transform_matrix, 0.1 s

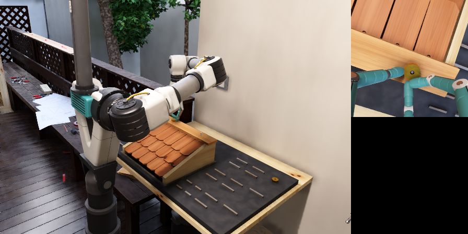R 524 171 171, 1 0 -100, 15 99 1, 15, tips 0 -17 200, -6 9 193, -13 6 200. Base. Camera -375 -882 764, 60 70 -39, 77 -64 3
matrix: -0.988 0.152 0.010 0.524 0.152 0.988 0.004 0.171 -0.009 0.006 -1.000 0.171; gripper: 0.015; thumb: 0.000 -0.017 0.200; index: -0.006 0.009 0.193; middle: -0.013 0.006 0.200
base: 0.000 0.000 0.000

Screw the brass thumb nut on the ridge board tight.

matrix: -0.963 -0.271 0.003 0.517 -0.271 0.963 -0.003 0.173 -0.002 -0.004 -1.000 0.167; gripper: 0.033; thumb: 0.000 -0.024 0.200; index: 0.021 0.013 0.199; middle: -0.020 0.012 0.200
